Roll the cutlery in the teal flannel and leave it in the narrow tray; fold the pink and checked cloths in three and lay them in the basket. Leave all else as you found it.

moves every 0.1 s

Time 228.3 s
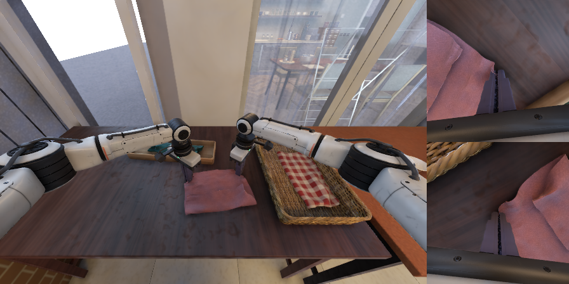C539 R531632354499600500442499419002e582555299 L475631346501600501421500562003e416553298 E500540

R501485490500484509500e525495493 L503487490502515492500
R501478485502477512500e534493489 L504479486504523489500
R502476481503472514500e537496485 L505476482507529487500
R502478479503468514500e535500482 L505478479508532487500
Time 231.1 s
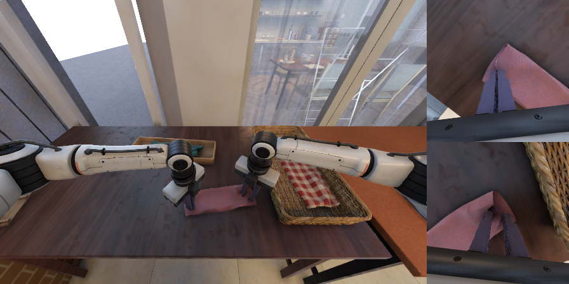C539 R536629324499600500581501442022e603554290 L481629314500600500558500581006e409551295 E500540

R501500499500500499500
R501500499 L498500499
R502500498 L498500498
R505500497 L497500495
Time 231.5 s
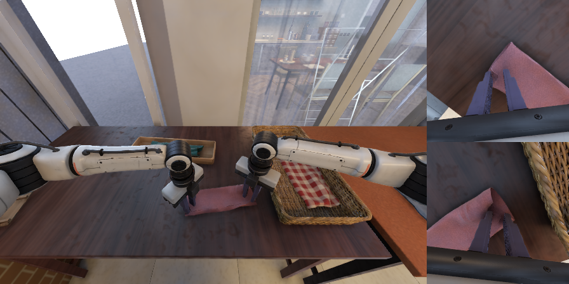C539 R536629323500600500581500442022e603554289 L480629314500600500558500581022e408551295 E500540

R507501495 L496501493
R510501493 L493501490
R513500491 L491500487
R514497490 L490497486
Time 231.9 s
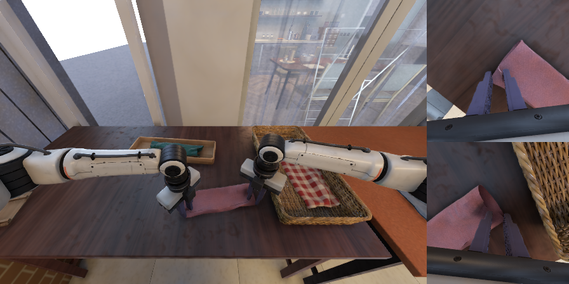C539 R540629320500600500581500442022e607553286 L477629309500600500558500581022e405552293 E500540

R513493491500502500506 L490493487500499500506
R510489494499507500500 L493489491500494500500
R506487497499513500511e506491497 L496487496500487500511
R501487501499523500500 L499487502499477500500
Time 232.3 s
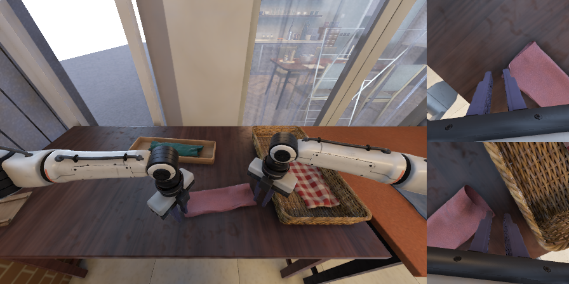C539 R545625317500600500575500434027e612551283 L474625306500600500550499587022e401550291 E500540

R498489505500532500511 L502489506499468500517e501495502
R495492508499538500500 L503492509499462500500e504497503
R494494508499542500505 L504494510500459500505e505500503
R494495508499543500500 L505495511500458500500e505501503
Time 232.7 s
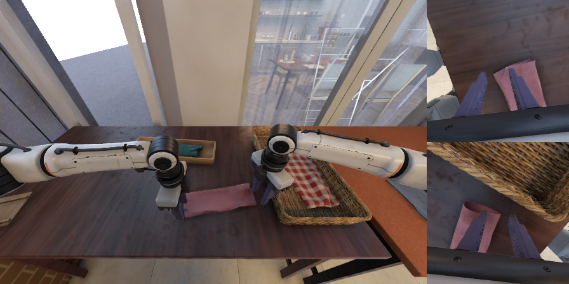C539 R543621320500600499529499404043e610551285 L475621309501600500498500600044e402549292 E500540

R494495508500543500505 L505495511499457500505
R494495509500544500500 L505495511499457500500
R494495508499544500506 L504495510500457500505
R494495509499543500500e492499506 L504495510500457500500
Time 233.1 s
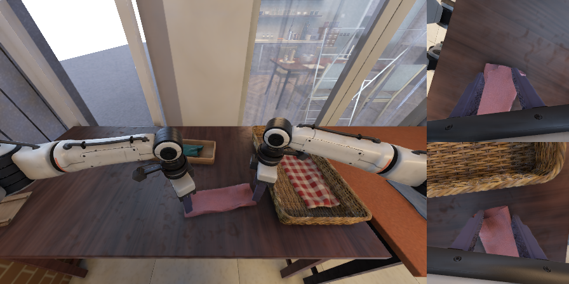C539 R541619324499600499465498406054e607552287 L477619314501600499438501579054e404550293 E500540

R494495508500543500505e494498505 L504495510500457500506
R494494508500543500500e494500504 L504495511500457500500
R494494508499543500500e494500504 L505494511500458499500
R495496508499540500500 L504495510500462499500
